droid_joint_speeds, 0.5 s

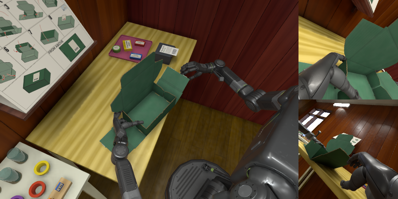R joints 21 27 8 67 117 -75 -91, 523 -270 61, 44 72 -54, 28 46 84, 58, tips 15 10 124, 21 83 126, 4 83 125, -12 83 122, -27 86 109. L joints 34 45 -48 84 129 -18 6, 562 146 69, 12 -97 -23, -99 -14 7, 96, tips 20 30 115, 21 -104 125, 4 -106 125, -10 -41 66, -21 -39 59. Torso joints 287. Base. Camera 195 441 852, 38 -45 -81, -73 -68 4

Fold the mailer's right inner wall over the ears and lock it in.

[0.22, -0.07, -0.17, 0.01, -0.01, -0.15, 0.13, 0.40, 0.000, 0.000, 0.000, 0.000, 0.000, 0.000, 0.000, 0.000, 0.000, 0.000, 0.000, 0.000, 0.000, 0.000, 0.000, 0.00, 0.00, 0.00, 0.00, 0.00, 0.00, 0.00, 0.00, 0.000, 0.000, 0.000, 0.000, 0.000, 0.000, 0.000, 0.000, 0.000, 0.000, 0.000, 0.000, 0.000, 0.000, 0.000, 0.000, 0.000, 0.000, 0.000]
